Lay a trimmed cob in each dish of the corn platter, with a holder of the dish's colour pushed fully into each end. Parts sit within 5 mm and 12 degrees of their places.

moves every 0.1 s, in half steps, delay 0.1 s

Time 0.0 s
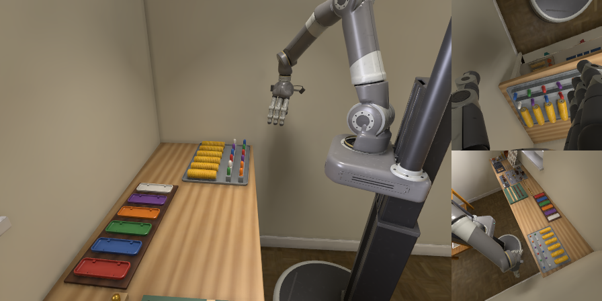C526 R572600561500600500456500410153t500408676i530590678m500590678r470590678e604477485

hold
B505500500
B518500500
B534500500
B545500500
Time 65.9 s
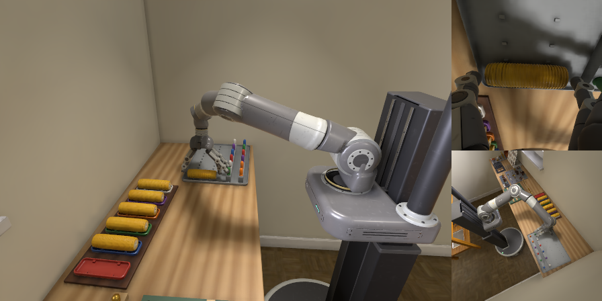C526 R472654513499599486599500490150t500412676i530625657m500586678r470625657e507550436

Rt500509499m500489499
Rt500502500m500499500
R502500502t500499501i500498502m500495502r500498502
Rt500502502i500493506m500489503r500493506
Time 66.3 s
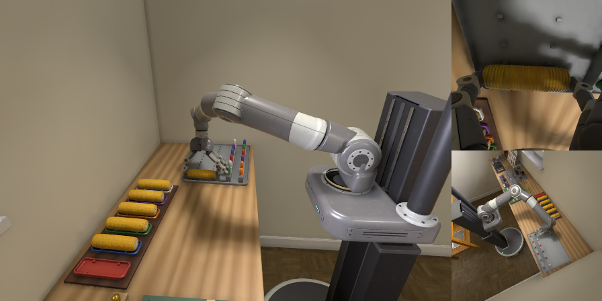C526 R472655513499599486599500490137t500419676i530625657m500579677r470625657e507551436

Rt500505502i500493506m500487503r500493506
Rt500506502i500492506m500490502r500492506
R500496500t500510502i500492506m500488502r500492506
R500490500i500492506r500492506
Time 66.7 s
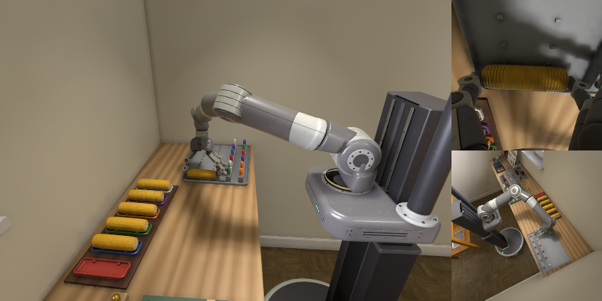C526 R473655513499599486599500490135t500418677i530616664m500576679r470616664e507551436

R500476500i500492505m500488501r500492505
R500460498i500492505r500492505
R494450482t500507501i500492505r500492505
R483452454498500500500i500492505m500488502r500492505
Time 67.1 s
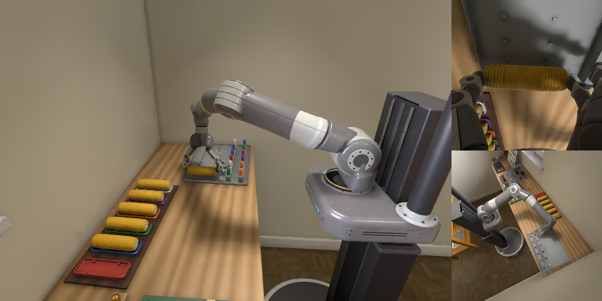C526 R473649512499599487599500490132t500420677i530606670m500575679r470606670e508548436

R472460423i500493504r500493504
R462470401496500500500e503478428
R458476391494500500500
R456482387492500500500
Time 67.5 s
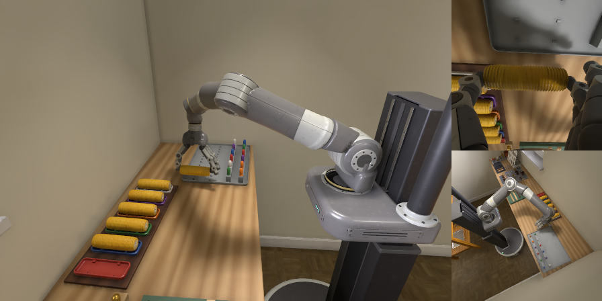C526 R466641494498599484599500490131t500420676i530599675m500574679r470599675e509542423

R456486387492500500500t500507502i500498501r500498500
R456488385492500500500
R454488385490500500500r500498501
R452490385490500502500
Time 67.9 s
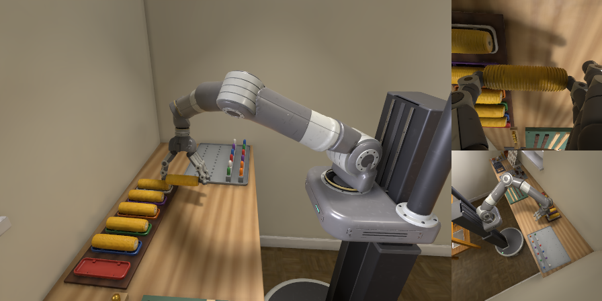C526 R456638469498598479599500489131t500420677i530597676m500574679r470596675e511538409

R452492385492498502500e509502446
R454494385492498500500e507508448
R452496385490500500500e507510454
R452496387490500502500
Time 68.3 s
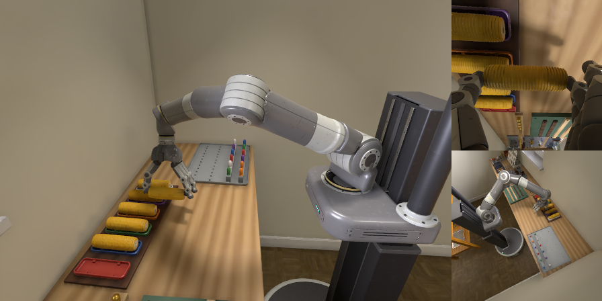C526 R445636443498596473599499490131t500420677i530597676m500574679r470596676e514539397

R452496389492500502500
R450498389492500502500
R448502387492500502500
R446502389490500502500
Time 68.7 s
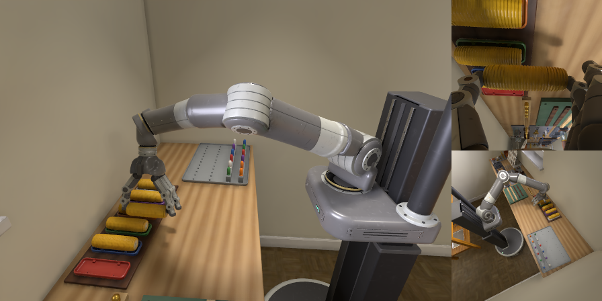C526 R434636417497595467599499490131t500420677i530597676m500574679r470596676e515542388

R446504391490500502500
R444508395492500502500
R444510401492500504500e488546486
R446514413492500504500
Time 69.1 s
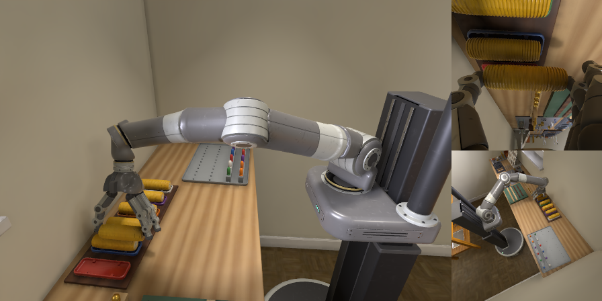C526 R422638393497592462599499490131t500420677i530597676m500574679r470596676e513548384

R451520435
R459524463496500502500
R470526483
R486522498
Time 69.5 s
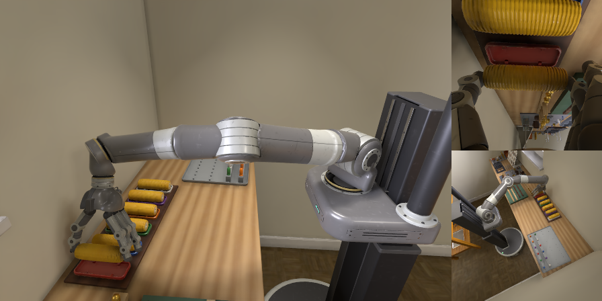C526 R413643380497591459600499490131t500420677i530597676m500574679r470596676e509560385

R496514504
R502504502498500502500
hold
R500498502
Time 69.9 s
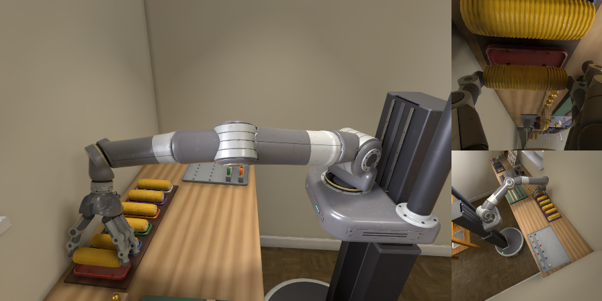C526 R412645379496591458600500490131t500420677i530597676m500574679r470596676e508563386

hold
R500502502
R500506502
R500514502500502500500
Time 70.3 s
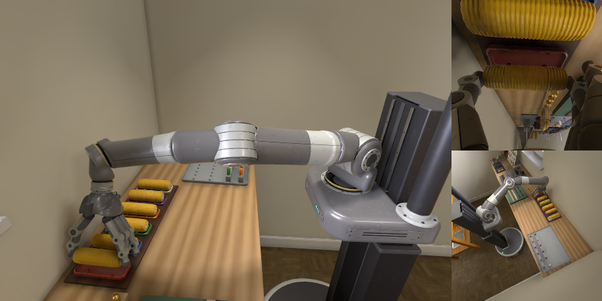C526 R411646380496591458600500490131t500420677i530597676m500574679r470596676e508563386

R500520500
R502522500
R502520500
R500518500t500504501m500495501
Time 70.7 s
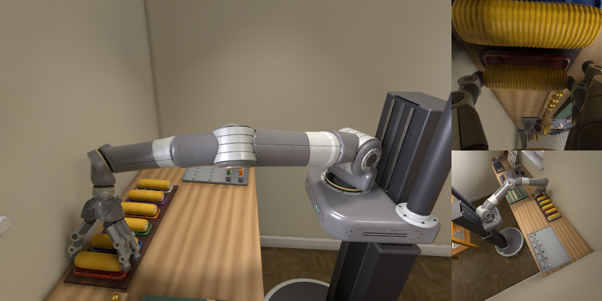C526 R412651380496591458599500489131t500420677i530597676m500574679r470596676e508564386

R500512502t500499500m500500501
R500504502t500498500m500501500
Rt500497500m500502500
Rt500497501m500503500
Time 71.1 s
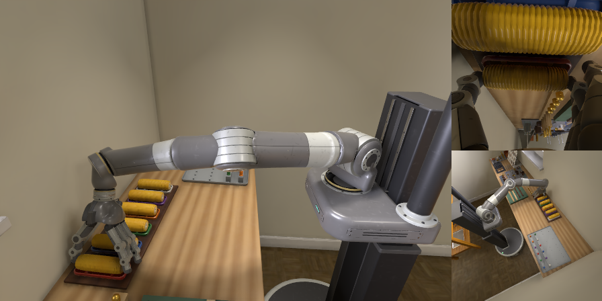C526 R412653380496591458599500489136t500418676i530597676m500576679r470596676e507566386

Rt500494501i500508496m500511500r500508496
R500500500t500493500i500516491m500511500r500517490
Ri500520487r500517490
Rt500498499i500515489r500516489
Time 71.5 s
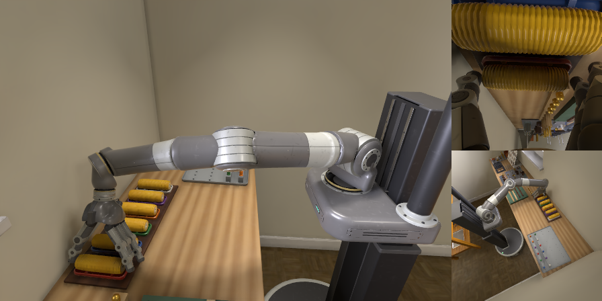C526 R411653380496591458599500489153t500410677i530609670m500588679r470607670e507566386

R500496500i500509492r500513490
R502488502i500509492m500500499r500510492
R502472506t500507499i500509492m500493499r500507494
R502456510t500511500i500508493m500489500r500503497
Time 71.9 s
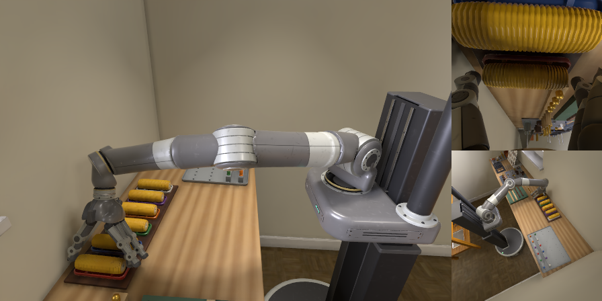C526 R412651380496591458599500489153t500410676i530618663m500588678r470623658e508565386

R514452522500498500500t500511500m500489500
R539458537498492498500t500509500m500489500
R559468557498486496500t500507499m500489499e512456500
R566476575498480496500t500506499m500489499e508458514
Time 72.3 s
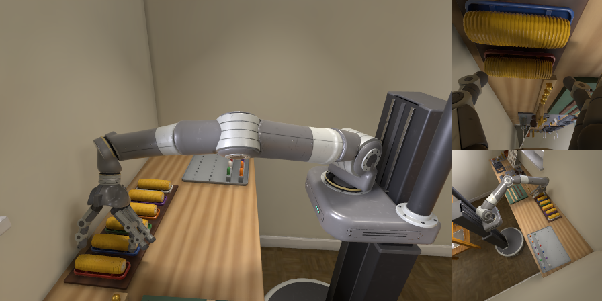C526 R417641386498590457600499493127t500423677i530621660m500573678r470624657e510557386

R570482591498472494500t500506500m500489500
R572484599496464492500t500507500m500487500
R572484603496458490500t500508500m500487500
R570486605496452488500t500509500m500488500
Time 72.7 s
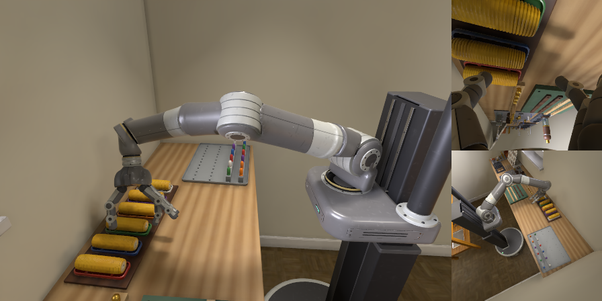C526 R433637407510589456599496516104t500430676i530622660m500557678r470625657e511548393

R568488607496450488500t500509500m500488500
R566490609494450488500t500509500m500488500
R568492609494450488500t500510500m500488500
R568494609496448488500t500510500m500488500
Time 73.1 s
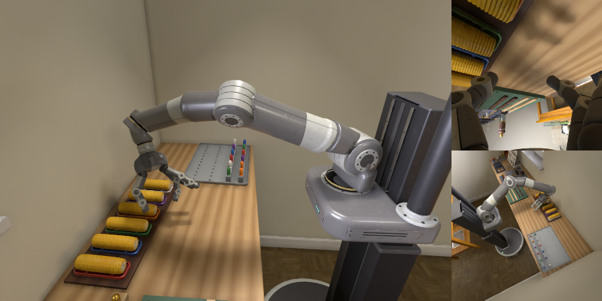C526 R449635430533586461585491551080t500440676i530622660m500543678r470625657e508545409

R566494607496448490500t500510500m500488500
R566494607494450490500t500511500m500488500
R568494607494450488500t500511500m500494500
R568498607496448488500t500512500m500495500
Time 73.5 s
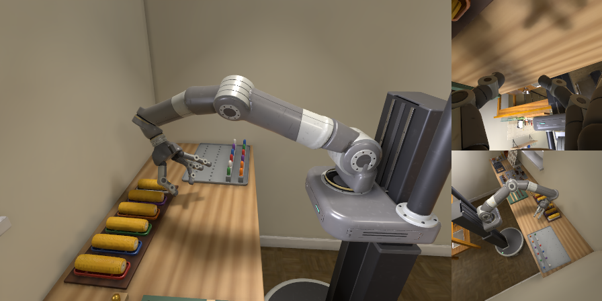C526 R464633454551582474559488580054t500452676i530622660m500528678r470625657e508544422

R566498607496448490500t500512500m500496500
R566498607496448490500t500513499m500497500e504494516
R568498607496450490500t500513499e506490508
R568500605496450490500t500502499i500502498m500496499r500499501
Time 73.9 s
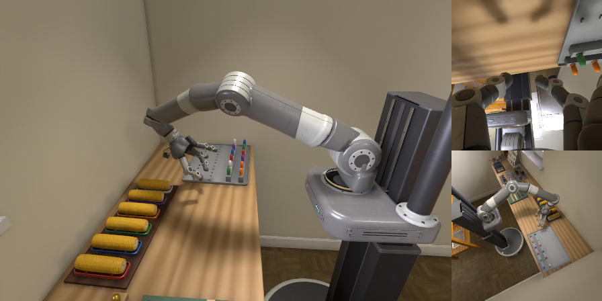C526 R479633478563577494524489596036t500466676i530622660m500524678r470625657e509542429

R568500607496448490500t500503499i500499500m500492498r500495504
R568502607496448490500t500501500i500503497m500501500r500501500
R566502607498448490500t500503500i500504497m500498500r500500501
R568504607498448490500i500506494m500504501r500502498
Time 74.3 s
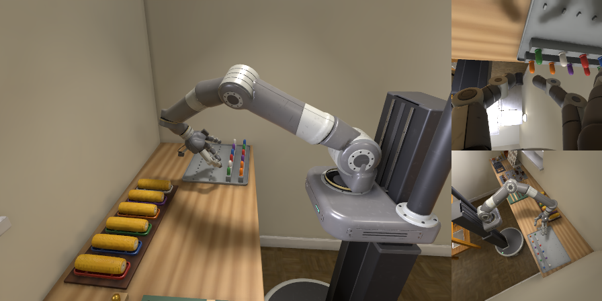C526 R494633502567573516485492599028t500470675i530619662m500521677r470624658e512538431

R566506603496452492500t500499501m500502501
R562510599496454494500t500502500i500501499m500498499r500500499
R556512589498460494500t500502500i500502499m500502500r500504497
R548512575500468494500i500500501m500498500
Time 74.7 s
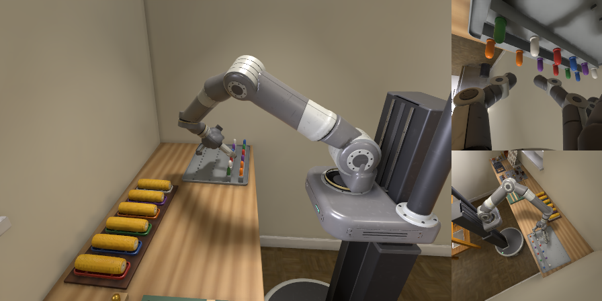C526 R508634524562570536452498588027t500471676i530624657m500521677r470619662e515532434

R539518559500474496500t500504499i500495504m500495499r500502498
R529524543500482498500t500507498i500492507m500489497r500496503
R523524526500490500500t500501501i500503497m500504501r500505496
R514520514500494500500t500499501i500505496m500507502r500505496
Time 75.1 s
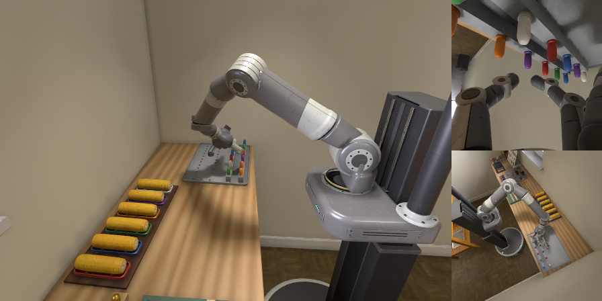C526 R516638536558568545438500579017t500476675i530617664m500515676r470617664e517531438

R506512506r500505496
Ri500505496r500504496
hold
Rr500503497
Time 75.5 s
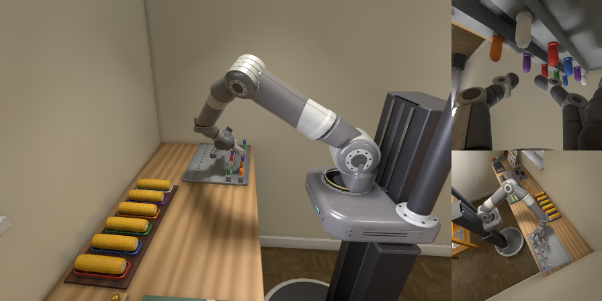C526 R517641538557568546437500577026t500474676i530623659m500523678r470622660e517532439

hold
R502502502i500502498r500503497
R506508504r500503497
R510516508
R514524512r500503497
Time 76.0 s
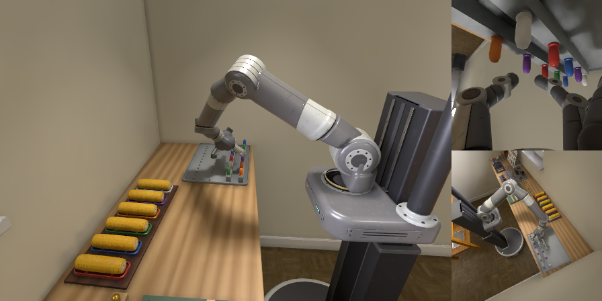C526 R518642538557568546437500577026t500474676i530623659m500523678r470620661e517532439

R516528512i500503497
R516526512r500503497
R510520510t500505500i500502498m500495500r500506495
R506514504
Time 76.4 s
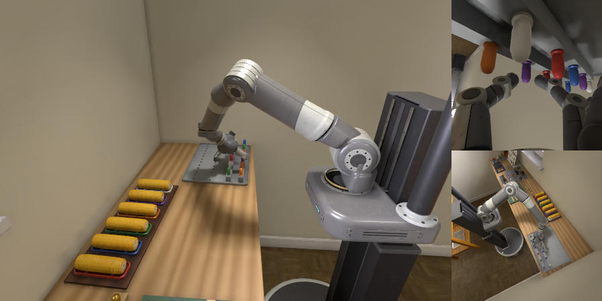C526 R521648541557568546437500577026t500474676i530622659m500523678r470619662e515536442

R504508502t500505500m500495500
Rt500505500m500495500
Rt500505500m500495500
Rt500500501m500498500
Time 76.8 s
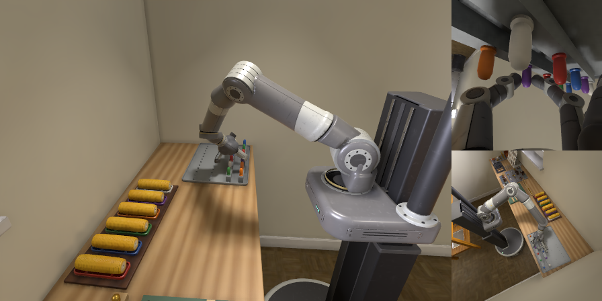C526 R521649542557568546437500577015t500480676i530622660m500518679r470624658e515537443

Rt500503499i500502498m500494498r500499500
R502494500t500506497i500499501m500489495r500496503
R502484500t500509495i500495504m500485493r500493506
R500466500t500509496i500492506r500493505
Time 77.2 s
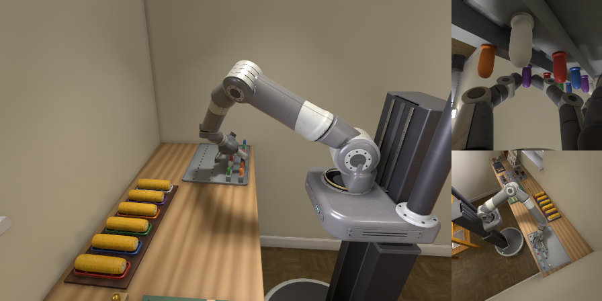C526 R522648542557568546437500577012t500481676i530620661m500516678r470618663e515536443

R500446500t500510497i500492506m500486495r500494504
R488430486498502504500i500492506r500495503
R469426457498504510500i500492505r500499500
R449438431498508520500
